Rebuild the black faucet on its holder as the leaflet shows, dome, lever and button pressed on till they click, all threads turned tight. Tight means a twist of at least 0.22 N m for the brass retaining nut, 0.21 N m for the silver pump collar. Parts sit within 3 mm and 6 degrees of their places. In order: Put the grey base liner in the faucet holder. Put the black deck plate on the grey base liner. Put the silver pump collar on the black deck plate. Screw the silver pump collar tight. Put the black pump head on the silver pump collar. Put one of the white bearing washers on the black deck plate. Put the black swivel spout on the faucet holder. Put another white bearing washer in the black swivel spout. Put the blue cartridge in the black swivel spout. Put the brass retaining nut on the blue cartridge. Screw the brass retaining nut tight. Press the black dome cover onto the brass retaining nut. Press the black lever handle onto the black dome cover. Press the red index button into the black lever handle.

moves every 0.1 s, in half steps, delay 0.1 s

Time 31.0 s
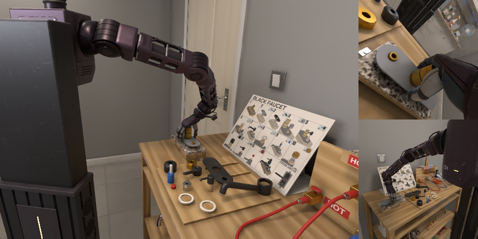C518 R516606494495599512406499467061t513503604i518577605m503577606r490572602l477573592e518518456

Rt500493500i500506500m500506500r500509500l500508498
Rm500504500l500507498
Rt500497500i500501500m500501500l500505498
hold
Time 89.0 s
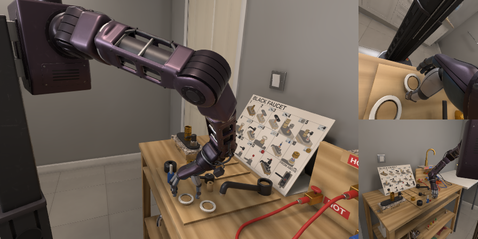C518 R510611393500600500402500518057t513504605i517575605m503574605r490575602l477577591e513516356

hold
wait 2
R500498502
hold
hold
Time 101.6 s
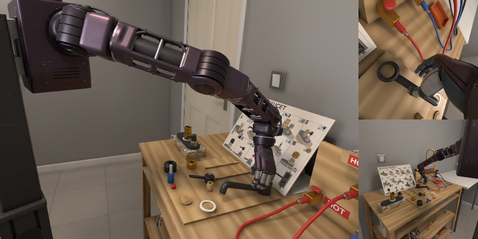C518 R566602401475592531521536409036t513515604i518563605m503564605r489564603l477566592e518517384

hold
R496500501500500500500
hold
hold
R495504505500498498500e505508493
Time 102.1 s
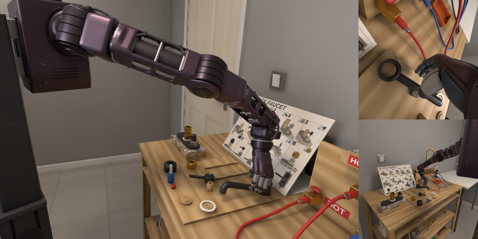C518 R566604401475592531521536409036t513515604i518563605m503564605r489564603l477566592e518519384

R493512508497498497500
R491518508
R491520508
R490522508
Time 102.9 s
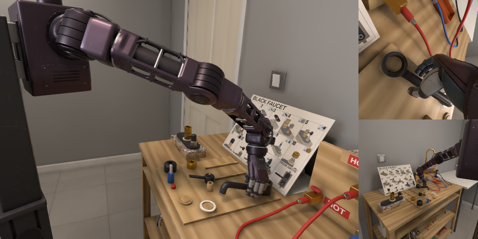C518 R564610403476592530522535409036t513515604i518563605m503564605r489564603l477566592e517524387

R498498498t500506500i500494500m500494500r500493500l500494500
Rt500512500i500488500m500488500r500487500l500488500
Ri500488500m500488500r500487500l500488500
Rt500506500i500497500m500495500r500495499l501494500
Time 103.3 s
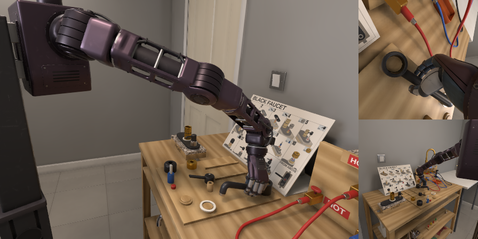C518 R564610403476592530522535409018t513523604i518555606m503554605r489554603l476556592e517524387

Rt501508498i499496499m500499499r500496499l501496500
Rt502521492i499490496m500497498r500496499
Rt503530486i499484494m500493497r501496499
Rr501495498
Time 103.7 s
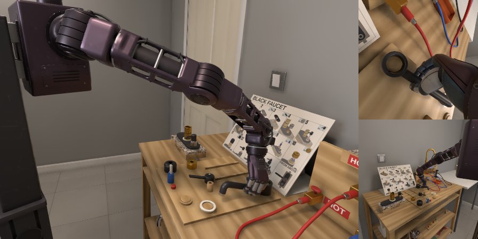C518 R564610403476592530522535409015t513526604i518554605m503553605r490553602l477553592e517524387

Rt503529487i500483494m501491497r501494498l500498499
Rl500497499
Rr500495498
Rl500499500
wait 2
R498480500
R498462500
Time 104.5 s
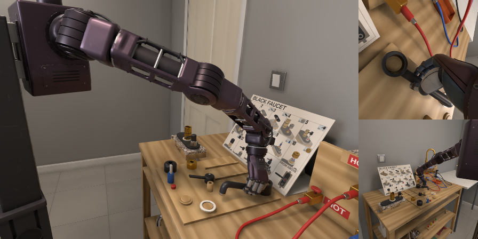C518 R564610403476592530522535409015t513525604i519553605m504553605r489553602l477552592e517523386

R496442501
R493432506
R479436525
R461448547e511458494
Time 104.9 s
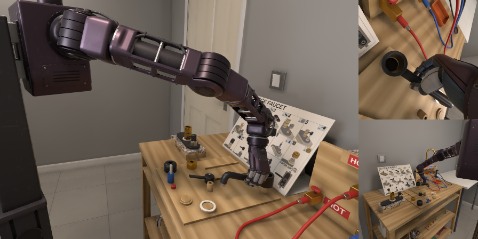C518 R564599404477593530522535409015t514526604i519553605m504553605r489552602l477552592e520514379

R446462571e509460514
R436470585500500502500e509470531
R430474591499500504500e504472540
R430474591e505476552
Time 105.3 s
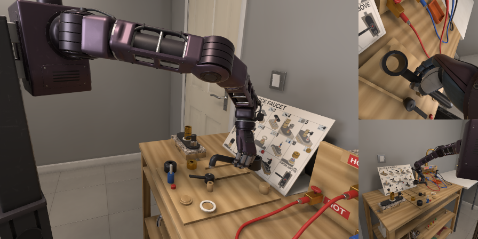C518 R553592419476593530522535409015t514526604i519553605m504553605r489552602l477552592e521506384

R431474588i498483493l501499500e501476553
R431474588498498502500e499476562
R430474591e495480564
R430474591499500504500e491478572
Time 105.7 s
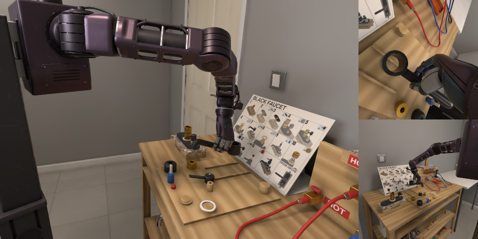C518 R539587438475592528522534409015t514526604i519553605m504553605r489552602l478552592e521502397

R431474590e485474575
R431476590e482478578
R429476589500500502500
R431474588
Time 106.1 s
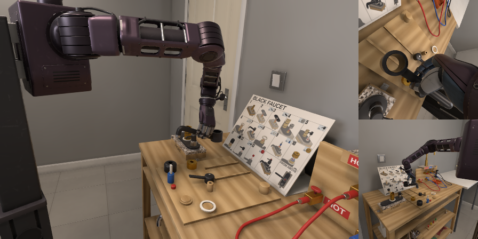C518 R525583457473592528521534408015t514526604i519553605m504553605r489552602l478552592e517498413

R431474588499498504500t501529486r501496499
R431476588
R431476588
R436480581500500502500
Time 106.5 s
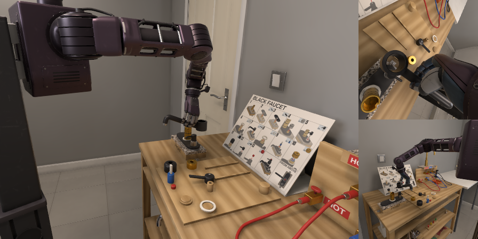C518 R512578475471592527521534408014t514526604i519553605m504553605r490552602l478552592e510499428

R447490567
R461504549e455490557
R477520527
R490524512
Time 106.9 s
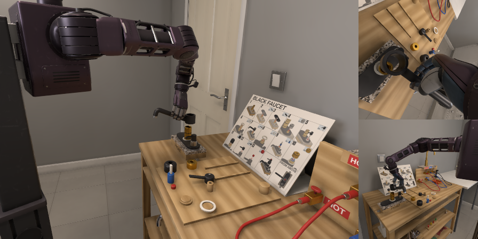C518 R502577488471592527521534408014t514526604i519554605m504553605r490552602l478552592e501498439

R496518501
hold
hold
hold
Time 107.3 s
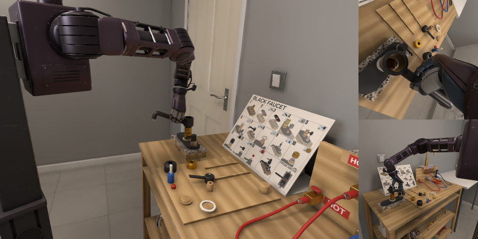C518 R502581489470591528521534408014t514526604i519554605m504553605r490552602l478552592e501500440

hold
R498506498500498500500
R500512498502494500500
R500516498
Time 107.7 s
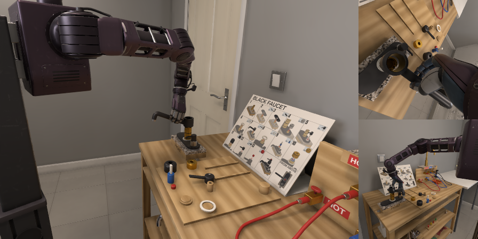C518 R502582489470591527523535409014t514526604i519554605m504553605r490552602l478552592e501501440

R498520498
R498528498
R498538498
R498544498t500529487i498482493
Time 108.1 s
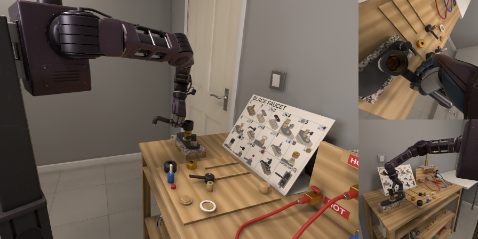C518 R502588488470591528523535409015t514526604i519553605m504553605r490552602l478552592e500506441

R498546500
R498542500
R496534499500500500500
R496518499
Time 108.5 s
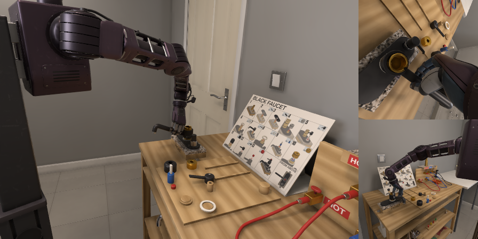C518 R502597489470591527524535409015t513526604i516553605m504553605r490553602l478552592e497514442

hold
R498500498
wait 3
Rt500516495i500491497m500496498r500498499l500499500
Rt501500500i500499500m500499500r500499500l501500500
Rt500498500i500502500m500502500r500502500l500502500
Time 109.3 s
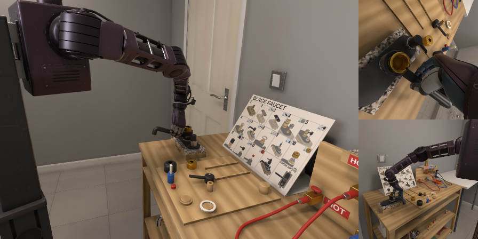C518 R502598488470591528524535409016t513525604i516553605m504553605r490553602l478552592e496514442

Rt500496500i500504500m500504500r500505500l500503500
Rt500490500i500511500m500511500r500511500l500510500
Rt500490500l500510500
Rt500493500i501506500m500506500l499510500
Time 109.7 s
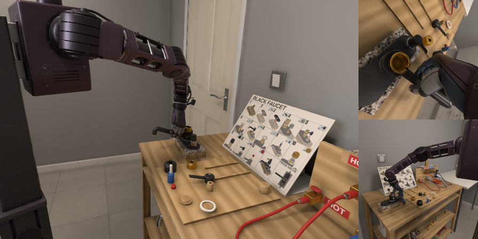C518 R502598488470591527523535409033t513516604i516562605m504562605r490562603l478560592e496515442

Rt500498500l499506500
Rt500501500
hold
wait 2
R501484496
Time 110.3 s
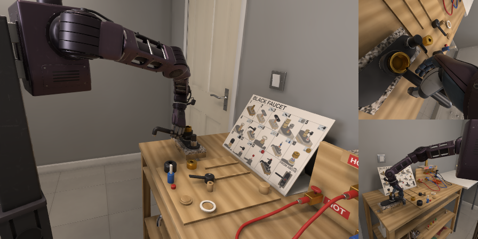C518 R502598488470591527523535409036t513515604i517564605m504563605r490564603l477565592e496515442

R508468490
R513452485e527454484
R518448478500498500500t500494500i500506500m500506500r500506499l500506500e530448479
R518456461500494498500t500489500i500511500m500511500r500511499l500509500
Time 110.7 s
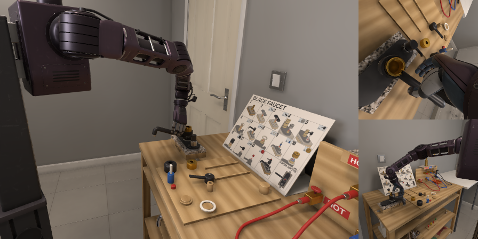C518 R504591486470591528524535410036t513515604i517564605m504564605r490564603l477566592e501506439

R520472440497490495500
R521494418496484491500r500506500
R520510404496480489500l500502499
R519518398496478489500
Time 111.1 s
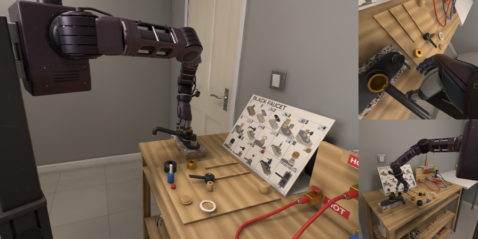C518 R509588470473593523535532412057t513504604i517575605m504574605r490575602l477575592e510498428

R519520396493476487500
R519520396493476487500e531492436
R519518396493478487500e533508425
R519520396496478489500e531516418
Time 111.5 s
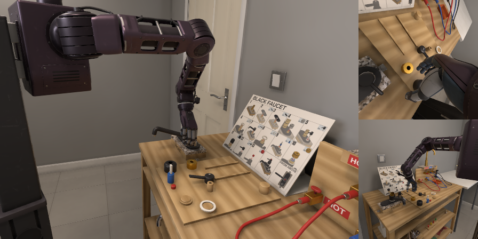C518 R514592448478596515552525418058t513504604i517575605m504574605r490575602l477573592e517496414

R519520398495478487500
R519520398495478487500
R517518398495478487500
R517518398493478487500
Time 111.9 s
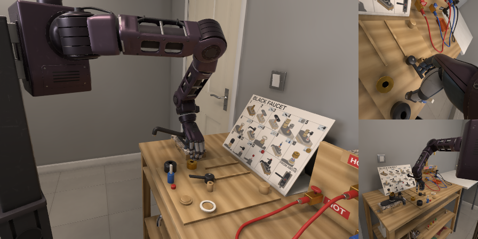C518 R518596426485598509566517427058t513504604i517575605m504574605r490575602l477573592e521498399

R519520396493478487500e505560360
R519520398495478487500e494572338
R523520389495478485500e479556353
R520520395495476487500e469534376
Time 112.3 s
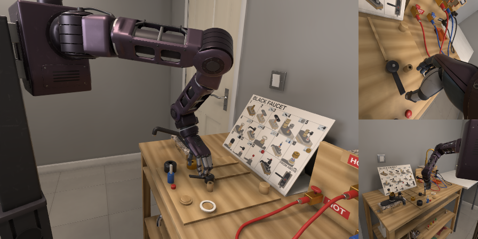C518 R522600408491600504577510437058t513504604i517575605m504574605r490575602l477573592e520508372

R518520404495478487500e464526389
R515524425497484488500e468518419
R509532447498488492500e475522452
R506536470e486524481
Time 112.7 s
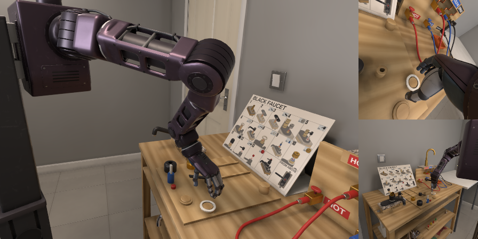C518 R526605389499600501586501448058t513504604i517575605m504574605r490575602l477573592e513513355

R501534487e493522495
R500520498e496516501
hold
R498500502
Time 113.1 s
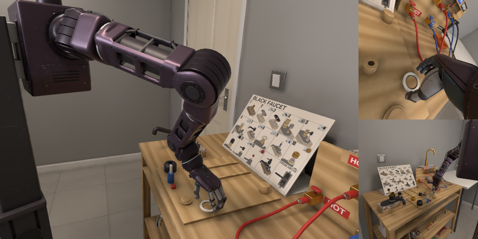C518 R527611386499600500586501450058t513504604i517575605m504574605r490575602l477573592e512516355

hold
hold
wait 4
R501506504500498498500
R501512504
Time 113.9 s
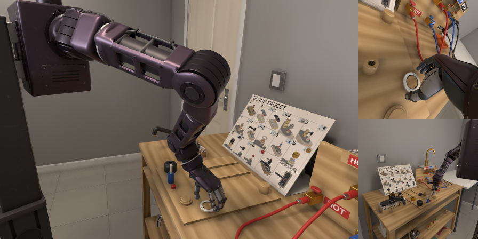C518 R527611387500600500587500450058t513504604i517575605m504574605r490575602l477573592e512516355

R501516504e497516503
R498516502e494518499
R498510500
hold
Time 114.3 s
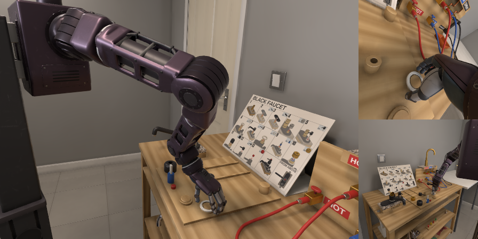C518 R527614387500600500587500450058t513504604i517575605m504574605r490575602l477573592e512519356

hold
Rt500507500i500494500m500494500r500494500l499498500
Rt500512500i500488500m500488500r500488500l499491500
Rt500507500i500492500m500492500r500492500l499495499
Rt500506500i500497500m500499500r500495500l500497498
